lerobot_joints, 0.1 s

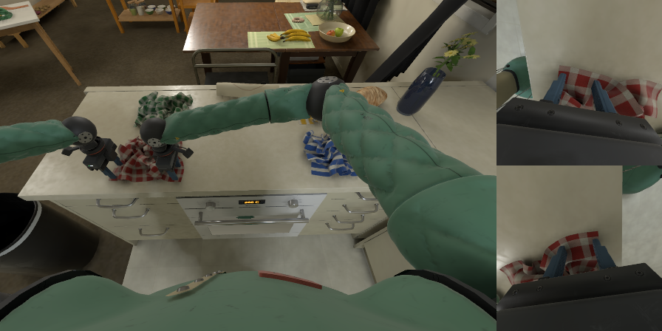R joints 74 1 -101 97 -107 81 8, 557 280 932, -1 0 -100, -100 -1 1, 50. L joints 85 81 -113 117 75 -65 -53, 564 515 931, 0 0 -100, 100 -5 0, 50. Torso joints 833. Base. Head 0 55. Camera 130 5 1584, 57 0 -82, 0 -100 0
{"right_j1.pos": 74.4, "right_j2.pos": 1.0, "right_j3.pos": -101.1, "right_j4.pos": 96.6, "right_j5.pos": -107.0, "right_j6.pos": 80.6, "right_j7.pos": 8.0, "right_grip.pos": 45, "left_j1.pos": 85.0, "left_j2.pos": 80.6, "left_j3.pos": -113.4, "left_j4.pos": 116.9, "left_j5.pos": 75.1, "left_j6.pos": -65.5, "left_j7.pos": -53.3, "left_grip.pos": 45, "t1.pos": 833.2, "forward.pos": 0.0, "left.pos": 0.0, "turn_left.pos": 0.0, "pan.pos": -0.1, "tilt.pos": 54.9}

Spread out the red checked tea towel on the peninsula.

{"right_j1.pos": 74.3, "right_j2.pos": 1.0, "right_j3.pos": -101.2, "right_j4.pos": 96.5, "right_j5.pos": -107.1, "right_j6.pos": 80.4, "right_j7.pos": 7.9, "right_grip.pos": 45, "left_j1.pos": 84.8, "left_j2.pos": 80.5, "left_j3.pos": -113.4, "left_j4.pos": 116.8, "left_j5.pos": 75.0, "left_j6.pos": -65.3, "left_j7.pos": -53.3, "left_grip.pos": 45, "t1.pos": 833.2, "forward.pos": 0.0, "left.pos": -0.1, "turn_left.pos": 0.0, "pan.pos": -0.1, "tilt.pos": 54.9}
